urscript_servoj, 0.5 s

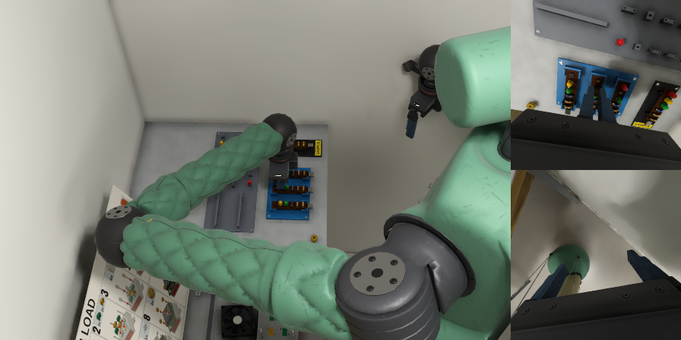R joints -19 28 16 131 35 -113 7, 424 -465 978, 1 1 -100, 1 -100 -1, 110. L joints 69 17 -105 99 66 -73 -53, 611 -107 904, 0 0 -100, 62 -78 0, 9. Torso joints 923. Base. Camera -105 630 2359, 44 -40 -80, -73 -68 -6
servoj([-0.3358, 0.4908, 0.2859, 2.2931, 0.6099, -1.9748, 0.1286]) # right
rq_move(0) # right
servoj([1.2067, 0.2997, -1.8387, 1.7344, 1.1451, -1.2776, -0.9199]) # left
rq_move(234) # left
set_torso([0.923])
set_base([0.000, 0.000, 0.0000])

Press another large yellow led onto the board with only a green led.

servoj([1.1911, 0.2941, -1.8444, 1.7130, 1.1328, -1.2650, -0.9276]) # left
rq_move(241) # left
set_base([0.000, 0.000, 0.0001])
